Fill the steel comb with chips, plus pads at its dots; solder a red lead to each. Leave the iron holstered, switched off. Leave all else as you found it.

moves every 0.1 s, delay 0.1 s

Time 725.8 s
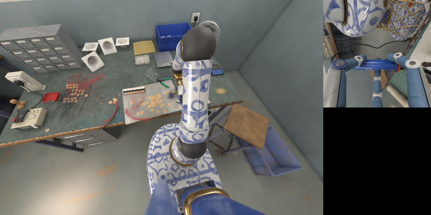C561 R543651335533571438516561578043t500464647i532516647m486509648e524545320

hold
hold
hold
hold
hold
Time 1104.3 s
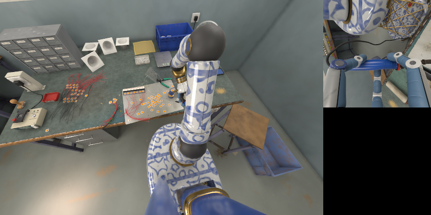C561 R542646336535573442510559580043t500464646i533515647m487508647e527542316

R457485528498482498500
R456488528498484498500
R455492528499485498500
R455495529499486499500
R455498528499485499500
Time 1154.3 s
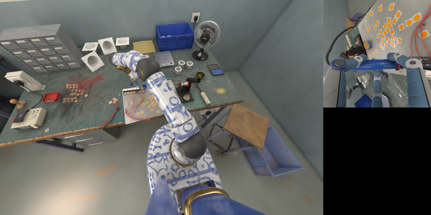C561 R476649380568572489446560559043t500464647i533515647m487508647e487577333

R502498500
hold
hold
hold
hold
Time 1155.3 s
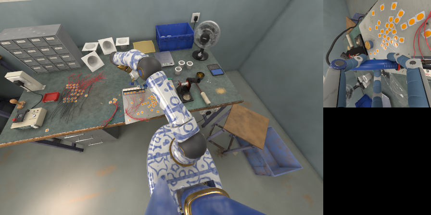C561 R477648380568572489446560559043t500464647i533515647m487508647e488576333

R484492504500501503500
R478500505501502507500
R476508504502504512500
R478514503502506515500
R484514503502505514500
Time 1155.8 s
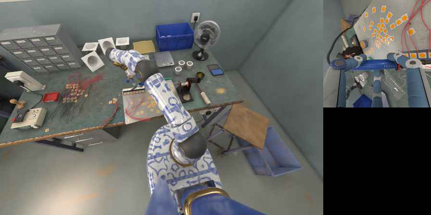C561 R469646382563577489443555561043t500464647i533515647m487508647e485580333

R489512502502503511500
R494507501501502507500
hold
hold
hold
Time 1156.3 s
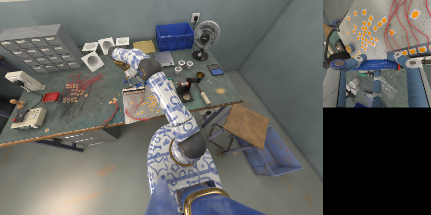C561 R462653383546588487439542567043t500464646i533515647m487508647e488579334

hold
hold
hold
hold
hold
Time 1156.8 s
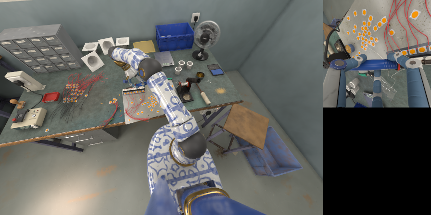C561 R462653383546588487439542567043t500464646i533515647m487508647e488579334

hold
R501499500500500499500
R504495500499498496500
R507490500499497492500
R513486499498496486500
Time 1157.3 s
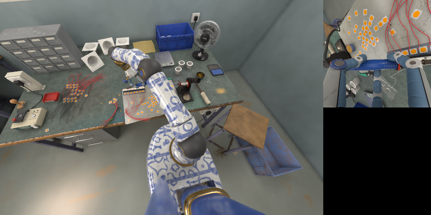C561 R463652383548587487439544566043t500464646i533515647m487508647e488579334

R518485499498495483500
R521491497498495486500
R523496496499496490500
R520503496e510489502
R513507497500500498500
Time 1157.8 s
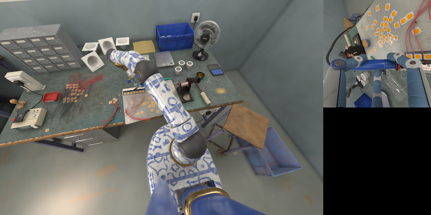C561 R473647382567573489445559560043t500464646i533515647m487508647e485579333

R507506498
hold
hold
hold
hold
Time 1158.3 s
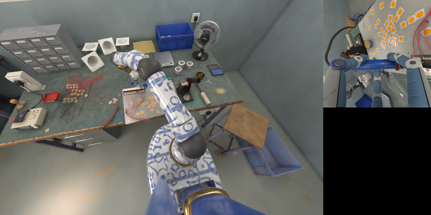C561 R476649382568572489446560560043t500464646i533515647m487508647e488577333

hold
hold
hold
R499501501
R498502501
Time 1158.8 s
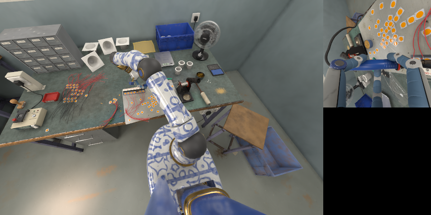C561 R476649381568572489446560560043t500464646i533515647m487508647e488577333

hold
hold
hold
hold
hold
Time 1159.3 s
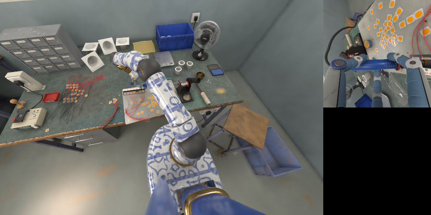C561 R476649382568572489446560560043t500464646i533515647m487508647e487578334

hold
hold
R500499499
R499499498
R498499498
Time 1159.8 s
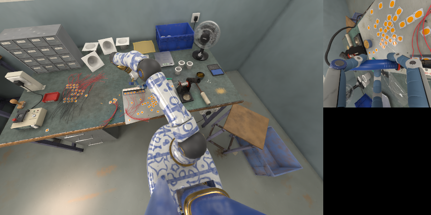C561 R476649382568572489446560560043t500464646i533515647m487508647e487578334

R498500498
hold
hold
hold
hold
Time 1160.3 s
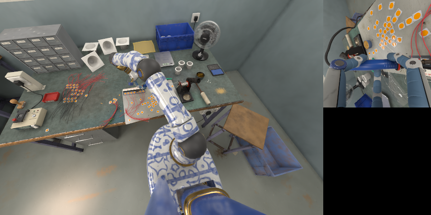C561 R475649381568572489446560560043t500464646i533515647m487508647e487578333

hold
hold
hold
R500499500
R499499500
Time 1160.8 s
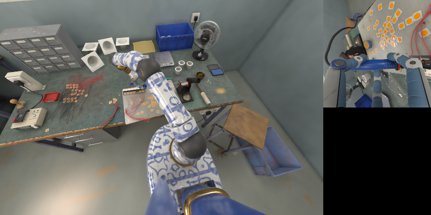C561 R475649381568572489446560560043t500464646i533515647m487508647e487578333

hold
hold
hold
hold
R500499499
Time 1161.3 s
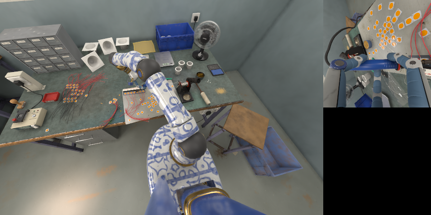C561 R475649381568572489446560560043t500464646i533515647m487508647e487578333

hold
hold
hold
R501499501
R503499501
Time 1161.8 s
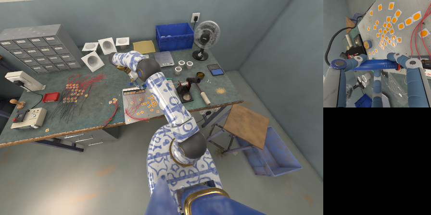C561 R475649381568572489446560560043t500464646i533515647m487508647e487578333

R504497500
R503496500
R502497500
hold
hold
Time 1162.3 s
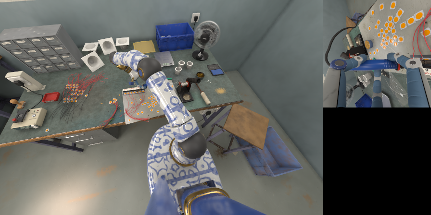C561 R476648381568572489446560560043t500464646i533515647m487508647e488577333

hold
hold
hold
hold
R511493493500506502500
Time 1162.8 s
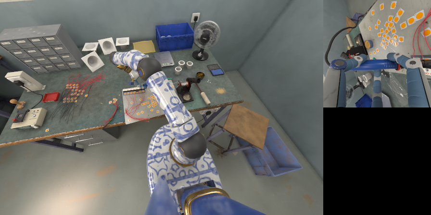C561 R476648381568572489446560560043t500464646i533515647m487508647e488577333

R523486486500512504500
R539480480500516503500
R550479478500518499500
R557480477499518497500
R559483478498518496500
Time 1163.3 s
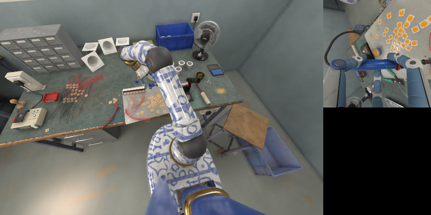C561 R488643375563574479455558568043t500464646i533515647m487508647e499563331

R559489475498521497500
R558495471499524499500
R557500467500529501500
R554504466501533502500
R545509474500530500500
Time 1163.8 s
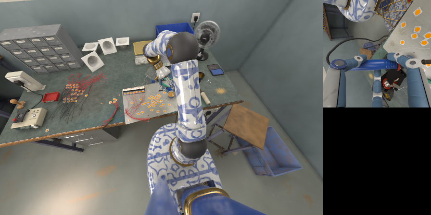C561 R520637358551572453489559580043t500464646i533515647m487508647e517550325

R534512484498523498500
R519509494497512498500
hold
hold
R499499500500500500500
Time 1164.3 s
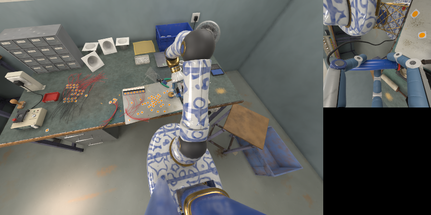C561 R534641350533571438516561578043t500464646i533515647m487508647e525549325

R500500500
hold
hold
hold
hold
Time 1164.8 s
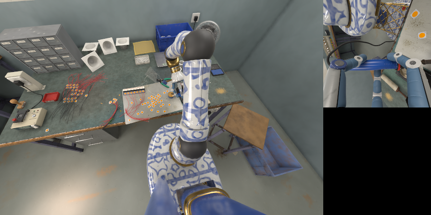C561 R534642350533571438516561578043t500464646i533515647m487508647e525549325

hold
hold
hold
hold
R500502500
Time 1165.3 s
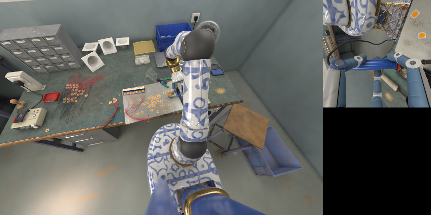C561 R534642350533571438516561578043t500464646i533515647m487508647e525549325

R500505499
R500506499
R500504500
hold
hold
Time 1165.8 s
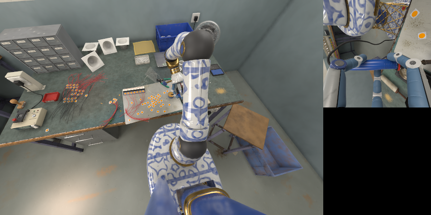C561 R534644350533571438516561578043t500464646i533515647m487508647e525550326

hold
hold
hold
hold
hold
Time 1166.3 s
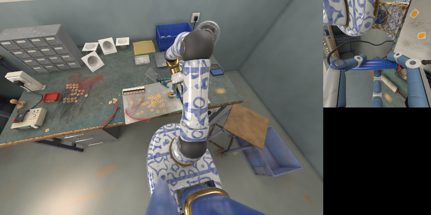C561 R534644350533571438516561578043t500464646i533515647m487508647e525550326

hold
hold
hold
hold
hold
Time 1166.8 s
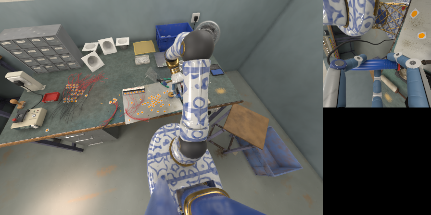C561 R534644350533571438516561578043t500464646i533515647m487508647e525550326

hold
R501493498
R504487494
R511490483
R517498473
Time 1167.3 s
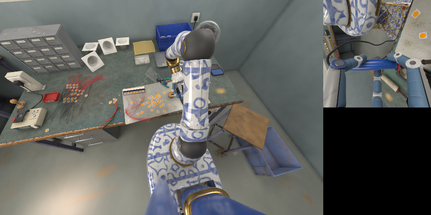C561 R534641349533571438516561578043t500464646i533515647m487508647e526548324

R520507469
R518513472
R512518481e508500500
R506519491
R502514497
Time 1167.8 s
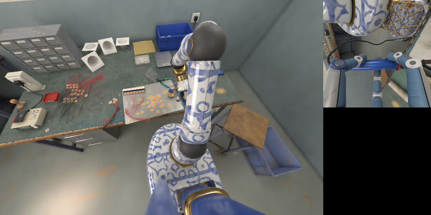C561 R543645336533571438516561578043t500464646i533515647m487508647e529543318

R500508499
R499503500500501500500
hold
R500500500
hold
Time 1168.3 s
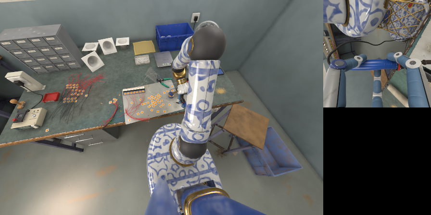C561 R543650335532571437517561577043t500464646i533515647m487508647e530545320

hold
hold
hold
hold
hold
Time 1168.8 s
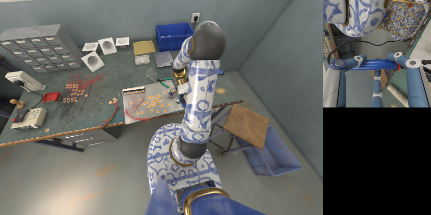C561 R543650335532571437517561578043t500464646i533515647m487508647e530545320

hold
hold
hold
hold
hold
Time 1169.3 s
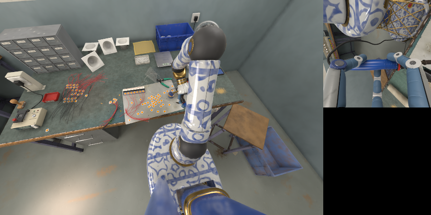C561 R543650335532571437517561578043t500464646i533515647m487508647e530545320

hold
hold
hold
hold
hold
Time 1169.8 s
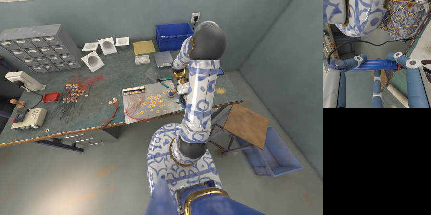C561 R543650335532571437517561578043t500464646i533515647m487508647e530545320

hold
hold
hold
hold
hold
